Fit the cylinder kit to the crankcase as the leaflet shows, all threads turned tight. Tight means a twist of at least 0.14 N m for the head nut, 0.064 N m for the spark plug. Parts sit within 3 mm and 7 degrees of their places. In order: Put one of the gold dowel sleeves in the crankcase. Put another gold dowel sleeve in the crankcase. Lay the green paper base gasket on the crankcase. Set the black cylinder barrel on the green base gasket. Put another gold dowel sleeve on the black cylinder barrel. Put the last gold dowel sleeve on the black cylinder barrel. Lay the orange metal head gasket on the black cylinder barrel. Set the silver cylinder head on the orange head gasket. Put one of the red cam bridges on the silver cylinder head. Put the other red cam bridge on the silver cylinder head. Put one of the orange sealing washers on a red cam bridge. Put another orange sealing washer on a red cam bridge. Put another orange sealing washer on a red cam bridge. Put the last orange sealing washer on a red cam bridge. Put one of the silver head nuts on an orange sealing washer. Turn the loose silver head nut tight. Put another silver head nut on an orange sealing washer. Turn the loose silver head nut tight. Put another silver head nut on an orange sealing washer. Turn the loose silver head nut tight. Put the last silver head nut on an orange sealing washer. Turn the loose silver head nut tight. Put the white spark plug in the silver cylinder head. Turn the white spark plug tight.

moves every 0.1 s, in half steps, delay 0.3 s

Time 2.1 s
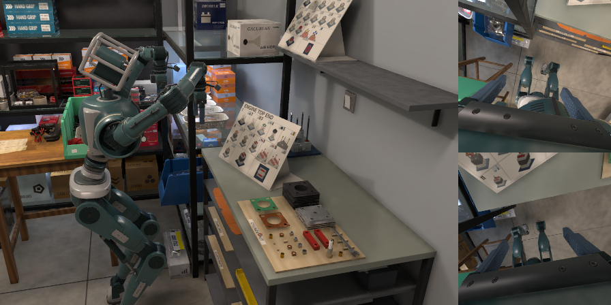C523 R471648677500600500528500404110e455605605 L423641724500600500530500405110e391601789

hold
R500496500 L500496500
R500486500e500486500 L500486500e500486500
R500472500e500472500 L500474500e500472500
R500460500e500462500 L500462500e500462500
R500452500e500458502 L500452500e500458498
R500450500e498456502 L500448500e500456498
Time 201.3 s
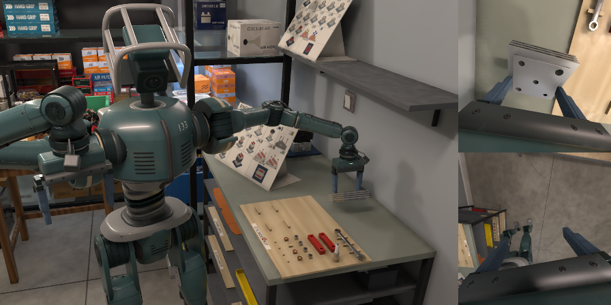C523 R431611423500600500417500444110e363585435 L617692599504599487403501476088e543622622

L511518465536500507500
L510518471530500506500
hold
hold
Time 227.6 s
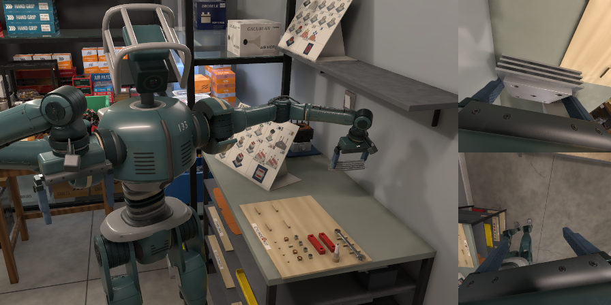C523 R431611423500600500417500444110e363585435 L618668613491594534403500475108e551616615

L503446536535498509500
L502456528527498508500
L501468518520498505500
L501482508510500503500
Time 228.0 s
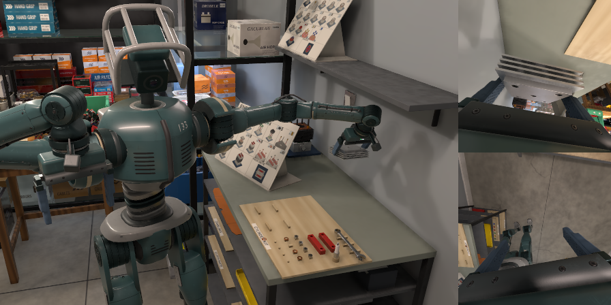C523 R431611423500600500417500444110e363585435 L619656621484580557404500473108e556614610

L500492502
L500494500502500500500
hold
L498496498
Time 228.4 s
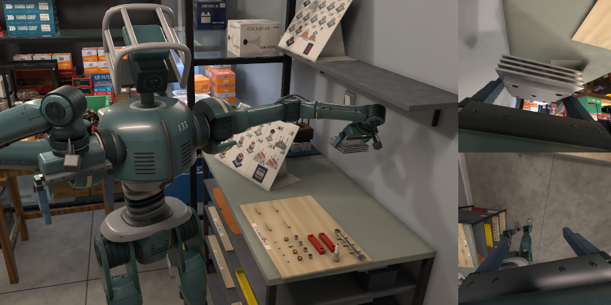C523 R431611423500600500417500444110e363585435 L620653624482575564404500473108e558613608

hold
hold
B496502500
B489504500
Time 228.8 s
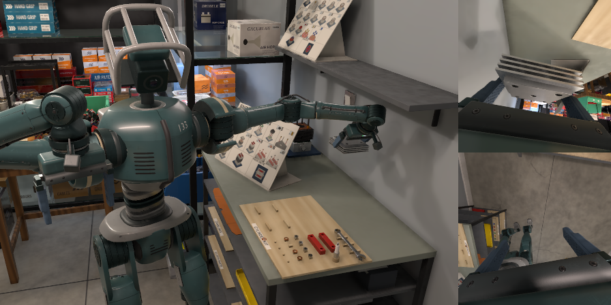C523 R431611423500600500417500444110e363585435 L620653624482574564404500472108e558613608

B480507500
B471510500
B464513500
B457515501
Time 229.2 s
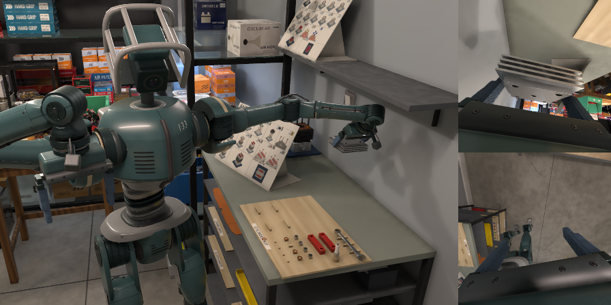C523 R430611427500600501417500444110e361585440 L619653628482574564404500473108e557613612

B451518501
B446520501
B442521500
B438522500
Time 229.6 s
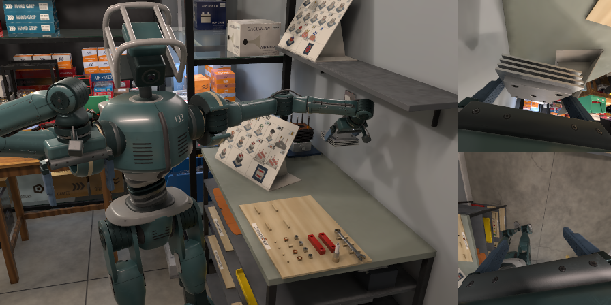C523 R425611446500600501418500443110e357585458 L614653647481574564404500472108e551613631

B436523500
B434524501
B434524501
B434524501
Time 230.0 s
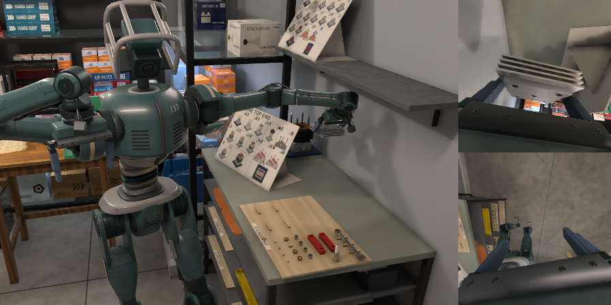C523 R418611473500600501418500443110e349585485 L606653675481574564404500472108e544613658

B436523501
B438522501
B442521500
B447520500
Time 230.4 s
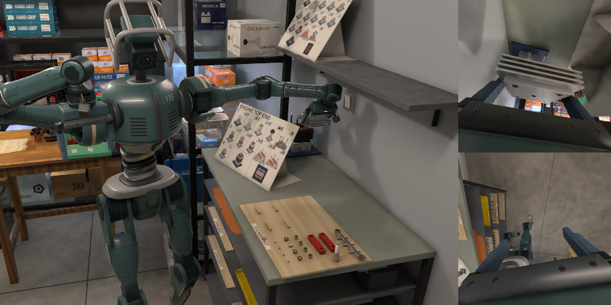C523 R410611502500600500418500443110e342585514 L598653705481574564404500472108e536613688

B453517500
B459515501
B465512500
B473510500
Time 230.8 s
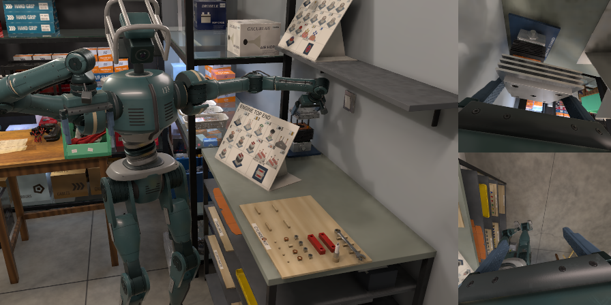C523 R405611524500600500418500443110e337585533 L592653727481574564404500472108e531613707

B481507500
B489504500
hold
hold
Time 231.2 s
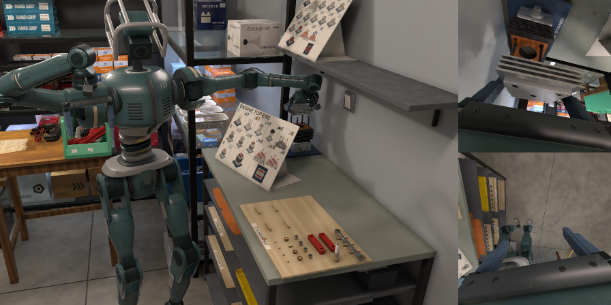C523 R400611540500600500418500443110e332585551 L588653742481575564404500472108e526613725

hold
hold
hold
hold
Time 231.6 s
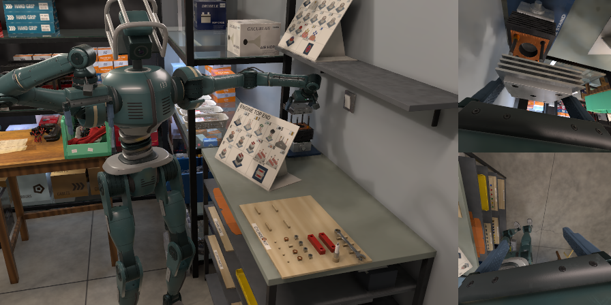C523 R400611540500600500418500443110e332585552 L588653742481574564404500472108e526613726

hold
L511502515
L524508532500502500500
L527510536
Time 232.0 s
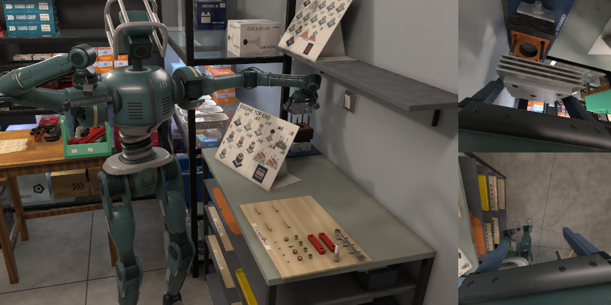C523 R400611540500600500418500443110e332585552 L588653742481574564404500472108e526613726

L524506530
L513500515502502498500
hold
L498494500
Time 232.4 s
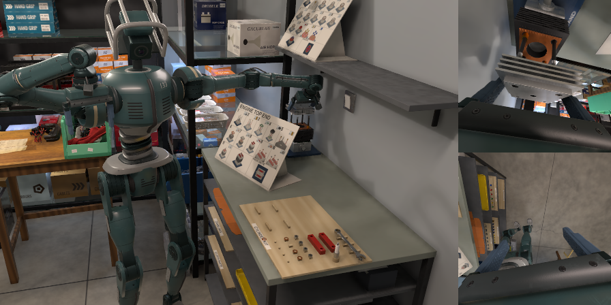C523 R400611540500600500418500443110e332585552 L593656749481575564404499472108e529613722

hold
hold
hold
hold
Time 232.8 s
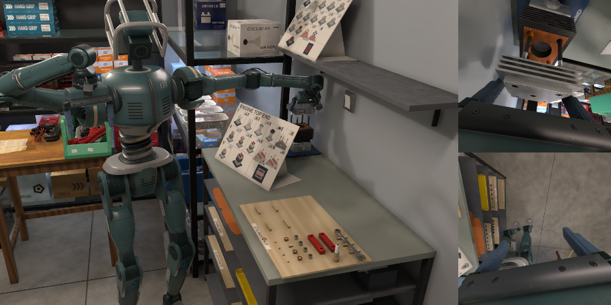C523 R400611540500600500418500443110e332585552 L594656750482574564404500473108e529613722

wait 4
L498494496
hold
hold
hold
L500498498
L498502498502500500500
L498504498
